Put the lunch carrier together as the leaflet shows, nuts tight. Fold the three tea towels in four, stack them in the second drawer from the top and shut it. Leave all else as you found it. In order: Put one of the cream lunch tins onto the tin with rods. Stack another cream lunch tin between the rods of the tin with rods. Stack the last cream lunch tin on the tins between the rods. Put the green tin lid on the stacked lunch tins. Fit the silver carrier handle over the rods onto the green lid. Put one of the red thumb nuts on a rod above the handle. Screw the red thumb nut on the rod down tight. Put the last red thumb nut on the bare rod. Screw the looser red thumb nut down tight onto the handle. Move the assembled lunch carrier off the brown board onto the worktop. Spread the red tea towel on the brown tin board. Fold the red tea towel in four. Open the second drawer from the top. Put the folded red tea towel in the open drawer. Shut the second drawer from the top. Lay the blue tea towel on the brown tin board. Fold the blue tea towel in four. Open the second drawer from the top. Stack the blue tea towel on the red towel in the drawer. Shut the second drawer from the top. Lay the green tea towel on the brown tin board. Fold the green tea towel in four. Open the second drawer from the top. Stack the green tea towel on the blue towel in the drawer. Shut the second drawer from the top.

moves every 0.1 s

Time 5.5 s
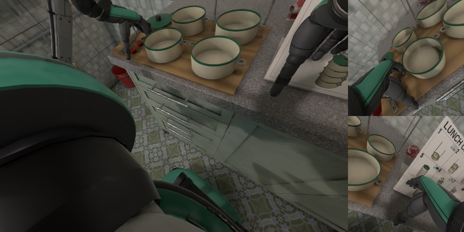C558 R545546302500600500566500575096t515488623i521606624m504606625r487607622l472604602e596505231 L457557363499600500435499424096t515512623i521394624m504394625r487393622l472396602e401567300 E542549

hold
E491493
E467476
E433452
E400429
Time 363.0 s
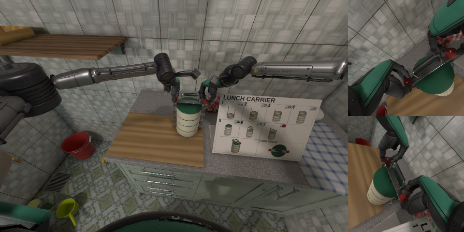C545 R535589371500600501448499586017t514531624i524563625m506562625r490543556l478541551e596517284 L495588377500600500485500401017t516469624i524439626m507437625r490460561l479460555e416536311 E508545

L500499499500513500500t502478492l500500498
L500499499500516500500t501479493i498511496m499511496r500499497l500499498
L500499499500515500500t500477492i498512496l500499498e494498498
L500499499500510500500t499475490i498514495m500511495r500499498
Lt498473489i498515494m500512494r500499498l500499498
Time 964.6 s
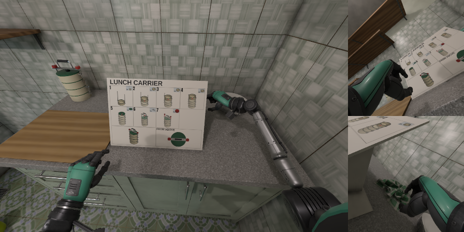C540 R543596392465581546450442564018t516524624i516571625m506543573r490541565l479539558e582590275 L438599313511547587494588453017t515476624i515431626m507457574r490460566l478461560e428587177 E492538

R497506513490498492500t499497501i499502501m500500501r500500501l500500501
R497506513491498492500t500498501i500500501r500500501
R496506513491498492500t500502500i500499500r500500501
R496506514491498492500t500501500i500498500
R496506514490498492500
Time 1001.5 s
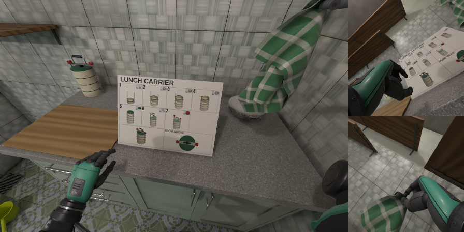C541 R575494339478553582486415551000t516541623i516555624m507545563r490543556l478542551e600572279 L445597310519547586490588454017t515476624i515431626m507457574r490460566l478461560e423585176 E492538

hold
hold
hold
hold
hold
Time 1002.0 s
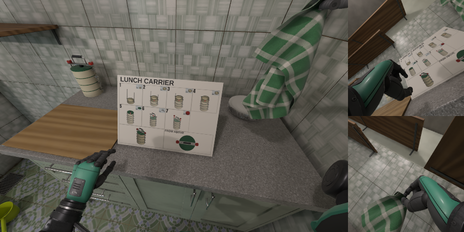C541 R575494339478553582486415551000t516541623i516555624m507545563r490543556l478542551e600572279 L445597310519547586490588454017t515476624i515431626m507457574r490460566l478461560e423585176 E492538

hold
hold
hold
hold
hold
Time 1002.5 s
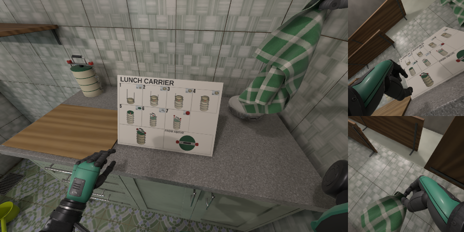C541 R575494339478553582486415551000t516541623i516555624m507545563r490543556l478542551e600572279 L445597310519547586490588454017t515476624i515431626m507457574r490460566l478461560e423585176 E492538

hold
hold
hold
hold
hold
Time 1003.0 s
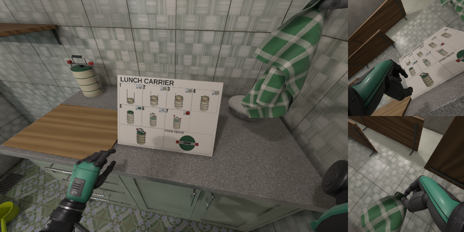C541 R575494339478553582486415551000t516541623i516555624m507545563r490543556l478542551e600572279 L445597310519547586490588454017t515476624i515431626m507457574r490460566l478461560e423585176 E492538

hold
B498504498
B493513493
B488523488
B483530485
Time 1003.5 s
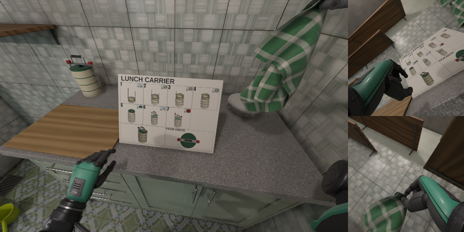C541 R575494339478553582486415551000t516541623i516555624m507545563r490543556l478542551e600572280 L444597310518548586490588454017t515476624i515431626m507457574r490460566l478461560e424585176 E492538

B481535482
B480538481
B481537481
B482532483
B486526486
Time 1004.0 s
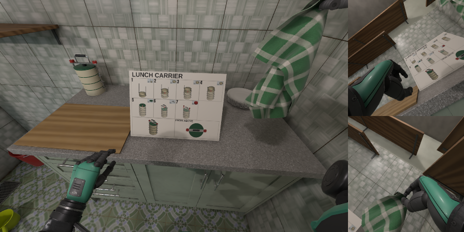C541 R575493339478553582486415551000t516541623i516555624m507545563r490543556l478542551e602572281 L445597311519547586490588454017t515476624i515431626m507457574r490460566l478461560e425585177 E492538

B490518491
B495509495
B499506497
B501513496
B502524492
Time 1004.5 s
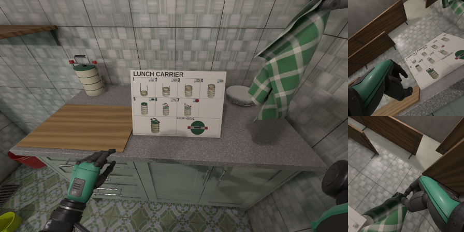C541 R575494339478553582487415551000t516541623i516555624m507545563r490543556l478542551e598572278 L444597310518547586489588454017t515476624i515431626m507457574r490460566l478461560e421585175 E492538

B502536488
B503545486
B503551484
B503554482
B504555482
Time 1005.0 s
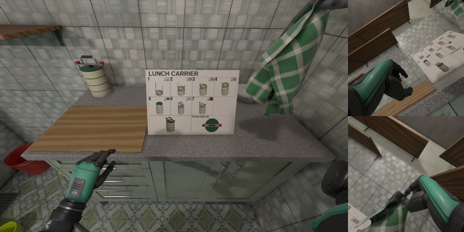C541 R575494339478553582486415551000t516541623i516555624m507545563r490543556l478542551e603572280 L445597310519547586490588454017t515476624i515431626m507457574r490460566l478461560e427585176 E492538

B504553482
B503549483
B503543486
B502535489
B501524492
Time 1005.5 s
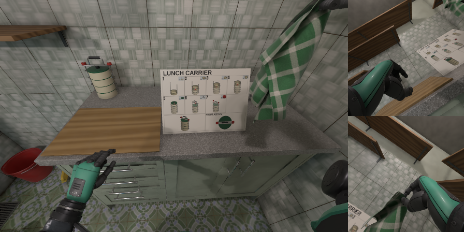C541 R575493339478553582486415551000t516541623i516555624m507545563r490543556l478542551e602572280 L445597310519547586490588454017t515476624i515431626m507457574r490460566l478461560e426585176 E492538

B501513495
B500505498
B497505499
B494511499
B491519497
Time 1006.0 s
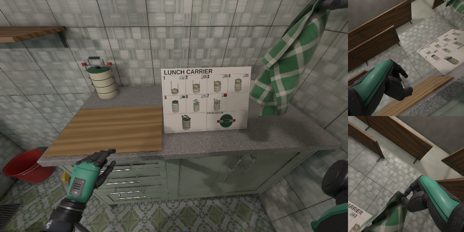C541 R575494339478553582487415551000t516541623i516555624m507545563r490543556l478542551e599572279 L444597310518548586489588454017t515476624i515431626m507457574r490460566l478461560e422585176 E492538

B488525496
B486530495
B484535495
B482538494
B480541493
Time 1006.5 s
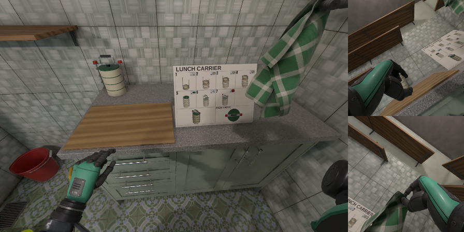C541 R575494339478553582486415551000t516541623i516555624m507545563r490543556l478542551e601572280 L444597310518547586490588454017t515476624i515431626m507457574r490460566l478461560e425585177 E492538

B479543493
B479545493
B479545493
B479545493
B479543493
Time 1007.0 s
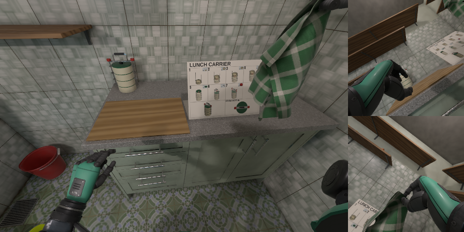C541 R575494339478553582486415551000t516541623i516555624m507545563r490543556l478542551e600572279 L445597310519547586490588454017t515476624i515431626m507457574r490460566l478461560e423585176 E492538

B481541493
B482537494
B484533495
B486528496
B489523496
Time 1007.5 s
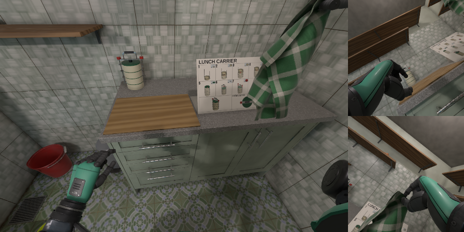C541 R575494339478553582486415551000t516541623i516555624m507545563r490543556l478542551e601572280 L445597311519547586490588454017t515476624i515431626m507457574r490460566l478461560e425585177 E492538

B492518497
B495512498
hold
hold
hold
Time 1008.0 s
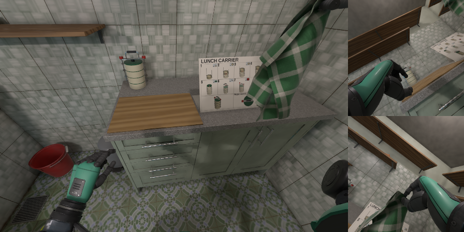C541 R575494339478553582486415551000t516541623i516555624m507545563r490543556l478542551e600572279 L445597310519547586490588454017t515476624i515431626m507457574r490460566l478461560e423585176 E492538

hold
hold
hold
hold
hold
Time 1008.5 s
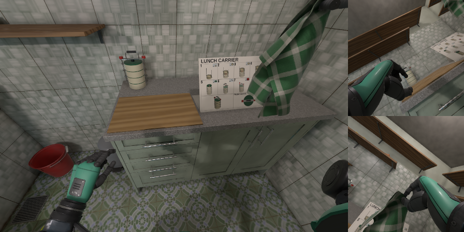C541 R575494339478553582486415551000t516541623i516555624m507545563r490543556l478542551e600572279 L445597310519547586490588454017t515476624i515431626m507457574r490460566l478461560e423585176 E492538

hold
E504494
E516477
E529459
E534454
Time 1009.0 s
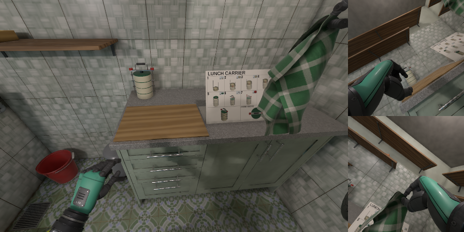C535 R583496332484553583490415552000t516541623i516555624m507545563r490543556l478542551e603574270 L451599313525547585487588455017t515476624i515431626m507457574r490460566l478461560e419587180 E496532

E525466
hold
hold
hold
hold
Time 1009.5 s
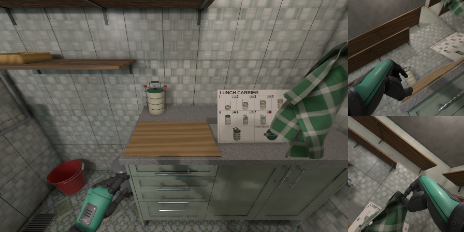C530 R589497325490553584493415553000t516541623i516555624m507545563r490543556l478542551e605575262 L456601315530547583484588456017t515476624i515431626m507457574r490460566l478461560e416589184 E500527

hold
hold
hold
hold
hold
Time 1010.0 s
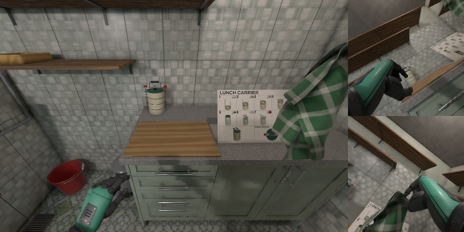C530 R589498325490553584493415553000t516541623i516555624m507545563r490543556l478542551e605575262 L456601315530547583484588456017t515476624i515431626m507457574r490460566l478461560e416589184 E500527

hold
hold
hold
hold
hold
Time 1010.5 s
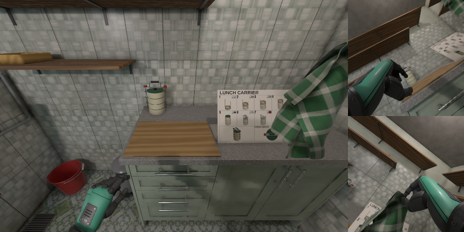C530 R589498325490553584493415553000t516541623i516555624m507545563r490543556l478542551e605575262 L456601315530547583484588456017t515476624i515431626m507457574r490460566l478461560e416589184 E500527

hold
hold
hold
hold
hold
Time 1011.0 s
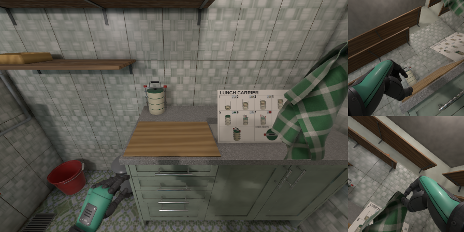C530 R589498325490553584493415553000t516541623i516555624m507545563r490543556l478542551e605575262 L456601315530547583484588456017t515476624i515431626m507457574r490460566l478461560e416589184 E500527

hold
hold
hold
hold
hold
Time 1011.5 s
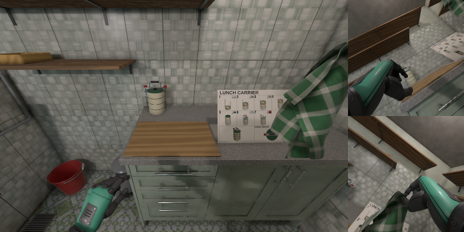C530 R589498325490553584493415553000t516541623i516555624m507545563r490543556l478542551e605575262 L456601315530547583484588456017t515476624i515431626m507457574r490460566l478461560e416589184 E500527

hold
hold
hold
hold
hold
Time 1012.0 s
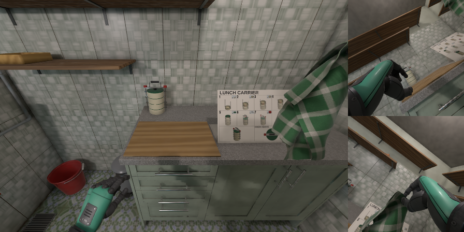C530 R589498325490553584493415553000t516541623i516555624m507545563r490543556l478542551e605575262 L456601315530547583484588456017t515476624i515431626m507457574r490460566l478461560e416589184 E500527

hold
hold
hold
hold
hold
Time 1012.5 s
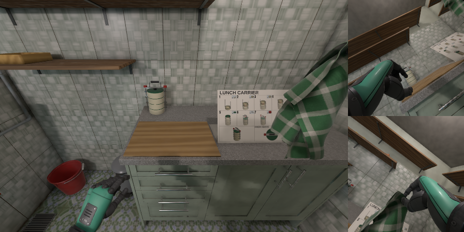C530 R589498325490553584493415553000t516541623i516555624m507545563r490543556l478542551e605575262 L456601315530547583484588456017t515476624i515431626m507457574r490460566l478461560e416589184 E500527

hold
hold
hold
hold
hold
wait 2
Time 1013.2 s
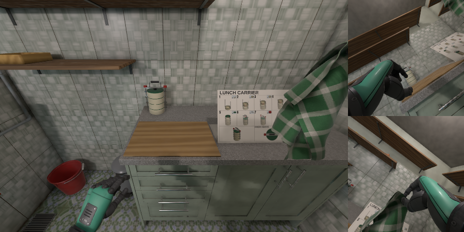C530 R589498325490553584493415553000t516541623i516555624m507545563r490543556l478542551e605575262 L456601315530547583484588456017t515476624i515431626m507457574r490460566l478461560e416589184 E500527

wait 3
R498499501 L500497502499500499500
R496499502500499500500 L501494505499500498500
R492498505500497500500 L501490509497500496500
R489498508500496500500 L501485513496500494500
R485497510500495500500 L501481517495500492500
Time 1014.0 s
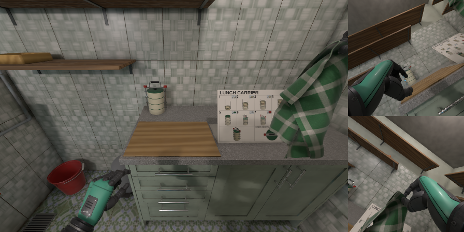C530 R586497328487553584491415553000t516541623i516555624m507545563r490543556l478542551e605575263 L457596319533549581489587452017t515476624i515431626m507457574r490460566l478461560e414590188 E500527

R481496511500494500500 L502478520494500491500
R480496513500493500500 L502477521493500491500
R480495513501493500500 L502477520493499491500
R479495513501493500500 L502477520494499491500
R479495513500493500500 L502477520494500490500
